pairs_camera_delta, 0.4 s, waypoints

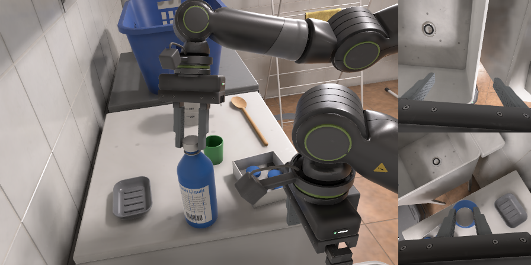R -15 17 588, -3 98 18, -95 -8 29, 32. L 154 164 447, 10 83 55, -13 -53 84, 110. Camera 537, -10 -83 -55

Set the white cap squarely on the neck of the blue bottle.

R: position x=+1 y=+10 z=+9 rotation rx=+2.3 ry=+16.3 rz=+10.4 grip=-31 | L: position x=+0 y=+0 z=+0 rotation rx=+0.0 ry=+0.0 rz=+0.1
